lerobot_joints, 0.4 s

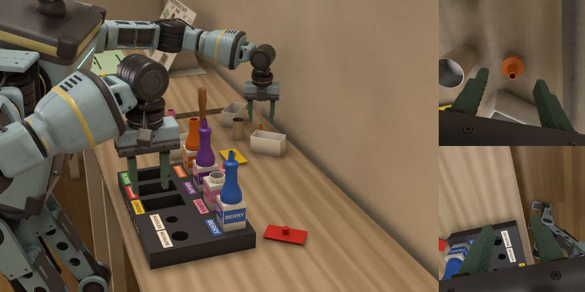R joints 103 85 -65 119 -80 108 106, 349 -433 293, 0 0 -100, -94 -35 0, 45. L joints 95 44 -86 61 84 -81 -76, 590 401 75, -1 1 -100, 100 -6 -1, 57. Torso joints 471. Base. Camera 509 -1392 829, -3 90 -43, 100 3 -1
{"right_j1.pos": 103.5, "right_j2.pos": 84.7, "right_j3.pos": -64.8, "right_j4.pos": 119.3, "right_j5.pos": -79.8, "right_j6.pos": 108.2, "right_j7.pos": 105.7, "right_grip.pos": 41, "left_j1.pos": 94.7, "left_j2.pos": 44.0, "left_j3.pos": -85.9, "left_j4.pos": 61.1, "left_j5.pos": 83.9, "left_j6.pos": -81.4, "left_j7.pos": -76.1, "left_grip.pos": 52, "t1.pos": 471.5, "forward.pos": 0.0, "left.pos": 0.0, "turn_left.pos": 0.0}

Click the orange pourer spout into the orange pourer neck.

{"right_j1.pos": 103.5, "right_j2.pos": 84.7, "right_j3.pos": -64.8, "right_j4.pos": 119.4, "right_j5.pos": -79.8, "right_j6.pos": 108.3, "right_j7.pos": 105.7, "right_grip.pos": 41, "left_j1.pos": 89.9, "left_j2.pos": 41.3, "left_j3.pos": -85.6, "left_j4.pos": 56.0, "left_j5.pos": 82.6, "left_j6.pos": -76.6, "left_j7.pos": -78.3, "left_grip.pos": 52, "t1.pos": 471.4, "forward.pos": 0.0, "left.pos": 0.0, "turn_left.pos": 0.0}
